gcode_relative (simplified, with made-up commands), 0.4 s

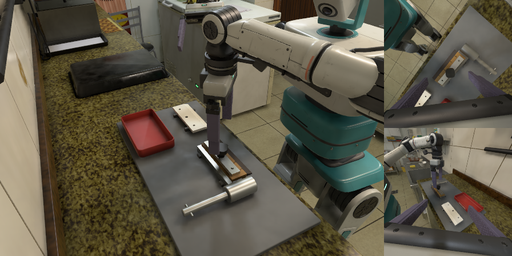R 365 -244 224, 41 78 -48, 86 -50 -7, 128. L 441 80 123, -2 -5 -100, 60 80 -5, 128. Base. Camera 683 609 543, -25 -78 -58, -94 33 -5

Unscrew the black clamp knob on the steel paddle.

T2 G91 G1 X3.1 Y4.7 Z1.0 A2.5 B-1.1 C-1.7 S128.0
